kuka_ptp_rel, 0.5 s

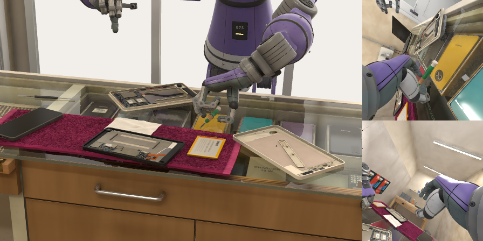R joints 70 90 -51 124 -45 -18 132, 549 -271 183, 79 32 -52, 49 18 85, 35, tips 15 21 124, 24 72 125, 6 72 125, -10 41 66. L joints 107 2 -59 15 106 -67 -109, 713 9 1, 42 -19 -88, 19 97 -12, 15, tips 17 -25 106, 17 -67 108, 6 -43 73, -10 -40 64. Torso joints 421. Camera 1964 187 538, -90 -18 -39, -20 98 2

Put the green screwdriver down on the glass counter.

R: PTP_REL {A1 -0.03, A2 0.13, A3 -0.02, A4 0.09, A5 -0.24, A6 -0.07, A7 0.29}
R: GRIP(35.6)
L: PTP_REL {A1 -0.34, A2 2.72, A3 -0.46, A4 6.66, A5 -1.00, A6 0.23, A7 4.58}
L: SET_thumb({thumb_x 0.4, thumb_y -3.0, thumb_z 0.3})
L: SET_middle({middle_x 0.0, middle_y 0.0, middle_z 1.5})
L: SET_ring({ring_x 0.0, ring_y 0.3, ring_z 1.0})
